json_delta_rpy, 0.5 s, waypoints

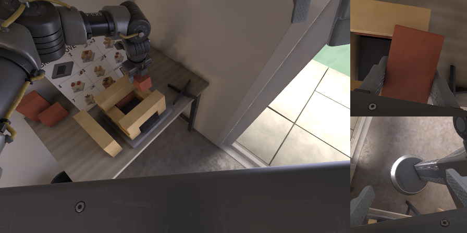R 321 -215 1363, -41 -21 -89, -90 25 35, 110. L 633 123 937, 21 17 -96, 62 -79 0, 57. Base. Camera 116 -5 1499, 47 -4 -88, -8 -100 0

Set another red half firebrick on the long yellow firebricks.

{"right": {"position": {"x": -1.0, "y": 0.6, "z": 0.3}}, "left": {"position": {"x": -3.4, "y": -13.0, "z": -1.0}, "rotation": {"roll": -0.1, "pitch": -0.1, "yaw": 5.5}, "grip": 0.43}, "base": {"forward": 0.2, "left": 0.0, "turn_left": 0.0}}
